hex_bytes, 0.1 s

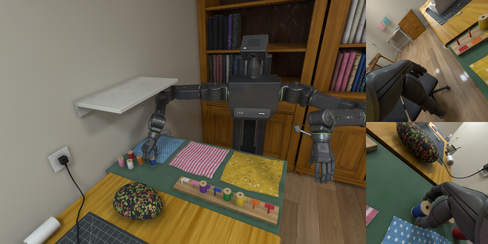R -220 634 846, 0 100 0, -60 0 -80, 39, tips 13 12 105, 20 65 106, 6 62 106, -8 34 55, -18 33 50. L 454 549 587, 0 100 0, 28 0 96, 81, tips 13 10 103, 18 -89 104, 3 -90 105, -11 -90 102, -24 -88 86. Base. Camera 673, -4 45 89, 100 9 0

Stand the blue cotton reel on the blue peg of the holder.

800800800800800800A1580080F8008007E68008007E9800800800800800800800800800800800800800000800800800800800800800800800800800800800800800800800800
